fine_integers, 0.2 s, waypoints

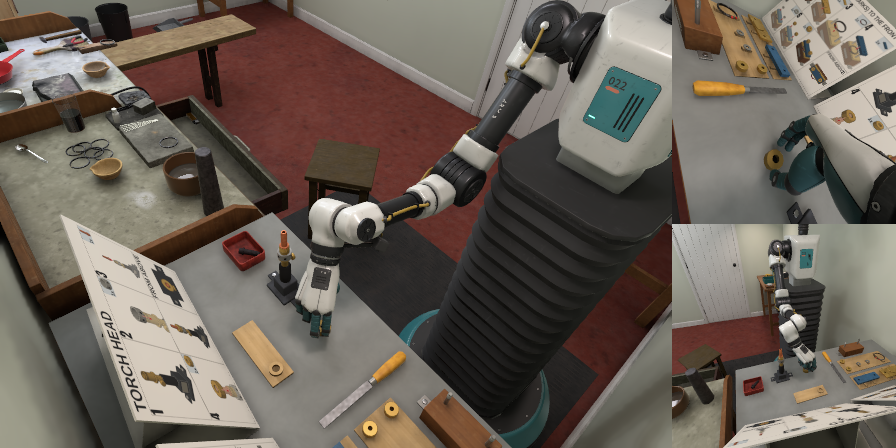R 558 -170 36, 0 0 -100, 77 64 0, 36, tips 15 21 124, 24 72 125, 6 72 125, -10 40 66, -21 39 59. Base. Camera 888 204 828, -47 -52 -71, -78 63 6
55770,-17024,3604,-13307,-28425,28,3633,1469,2085,12427,2379,7196,12497,589,7238,12499,-973,4044,6596,-2126,3871,5923,0,0,0

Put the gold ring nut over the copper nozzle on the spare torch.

55827,-16966,1662,-13308,-28445,16,3411,1469,1985,12427,2379,7296,12497,689,7238,12499,-975,4044,6597,-2074,3877,5901,-3,14,1
